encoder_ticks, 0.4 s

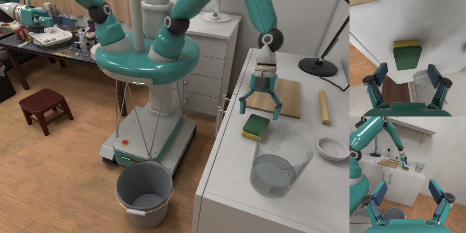R joints 6 25 108 65 82 31, 444 -43 1007, -10 99 -7, 95 11 29, 96. L joints 56 20 100 18 26 93, 390 608 777, 43 9 -90, 17 97 18, 92. Torso joints 408. Camera 1038 576 1254, -72 -29 -63, -37 93 0
2111,2338,3274,2784,2978,2405,96,2690,2280,3183,2258,2345,3101,92,408

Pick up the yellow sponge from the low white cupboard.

2111,2338,3274,2784,2979,2405,96,2692,2310,3184,2285,2315,3070,92,408
